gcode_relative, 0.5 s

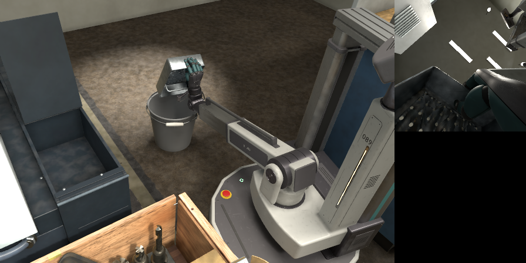R 187 -750 570, 17 -72 68, -8 67 73, 0, tips 14 40 121, 21 53 120, 4 52 122, -13 52 119, -27 58 107. Camera 708 667 1455, -30 -69 -66, -94 34 6

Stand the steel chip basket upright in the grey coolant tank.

G91 G1 X-0.8 Y13.9 Z-5.3 A-3.4 B-0.2 C0.2 S0.0
M100 (middle) 0.2 2.1 1.6
M100 (little) -0.1 -1.7 -0.1
